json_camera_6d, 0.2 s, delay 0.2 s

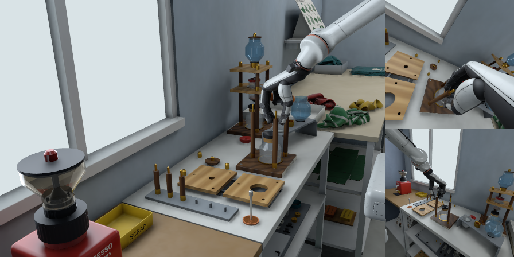R 297 -35 1285, 6 95 32, -64 -21 74, 22, tips 21 45 177, 34 89 178, 9 88 178, -14 57 94, -31 55 85. Base. Camera 593, -5 -95 -31
{"arm": {"position": [0.297, -0.035, 1.285], "rotation": [-0.769, 0.245, -0.590, -0.636, -0.211, 0.742], "gripper": 0.022, "thumb": [0.021, 0.045, 0.177], "index": [0.034, 0.089, 0.178], "middle": [0.009, 0.088, 0.178], "ring": [-0.014, 0.057, 0.094], "little": [-0.031, 0.055, 0.085]}, "base": [0.000, 0.000, 0.000]}

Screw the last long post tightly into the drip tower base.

{"arm": {"position": [0.297, -0.036, 1.286], "rotation": [-0.620, 0.276, -0.735, -0.783, -0.161, 0.600], "gripper": 0.023, "thumb": [0.021, 0.045, 0.177], "index": [0.034, 0.089, 0.178], "middle": [0.009, 0.089, 0.178], "ring": [-0.014, 0.057, 0.094], "little": [-0.030, 0.056, 0.084]}, "base": [0.000, 0.000, 0.000]}
